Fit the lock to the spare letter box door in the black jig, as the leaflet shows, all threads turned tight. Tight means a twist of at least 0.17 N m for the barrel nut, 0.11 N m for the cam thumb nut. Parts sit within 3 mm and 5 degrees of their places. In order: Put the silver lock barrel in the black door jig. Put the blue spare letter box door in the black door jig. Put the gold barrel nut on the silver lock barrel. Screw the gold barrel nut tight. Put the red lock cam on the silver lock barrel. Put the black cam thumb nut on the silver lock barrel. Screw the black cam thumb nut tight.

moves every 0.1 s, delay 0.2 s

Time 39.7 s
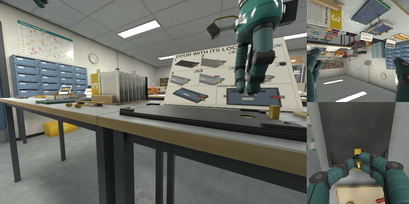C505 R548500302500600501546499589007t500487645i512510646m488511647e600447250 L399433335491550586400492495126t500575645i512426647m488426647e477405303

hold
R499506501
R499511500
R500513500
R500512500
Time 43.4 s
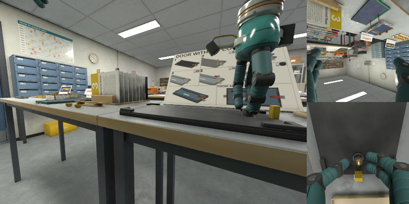C505 R548505302500600501546499589042t500470646i512529647m488529647e601450250 L399433336491550586400492495126t500575645i512426647m488426647e477405303

R534478487511513500500t500476500i500525500m500526500e527486462
R543483483515519500500i500517500e533491451
R546489482516525500500t500490499m500509499e532496447
R546492482516529501500e527498446
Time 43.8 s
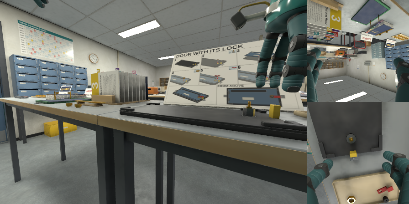C505 R559496298502599513558489581097t500443646i512556647m488557648e608445240 L399433336491550586400492495126t500575645i512426647m488426647e477405303

R545494483515530502500t500497500e521500449
R547495483514530502500t500499500e517501449
R548496483509530504500
R548498483504531506500t500501500
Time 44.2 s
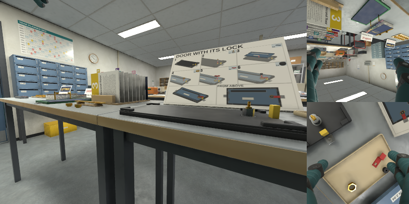C505 R580492291511593534586474544109t500436645i512562647m488562647e620445217 L399433336491550586400492495126t500575645i512426647m488426647e477405303

R548499484498531508500
R548500485494531510500
R548502486491531512500
R547503486489529513500
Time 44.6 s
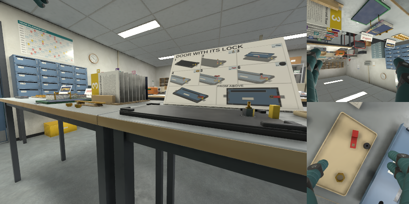C505 R604492282517595528599484493108t500436645i512562647m488562647e624447199 L399433336491550586400492495126t500575645i512426647m488426647e477405303

R546504486489526512500e500500499
R543505487489521510500
R538504488491514508500
R531506490494508506500
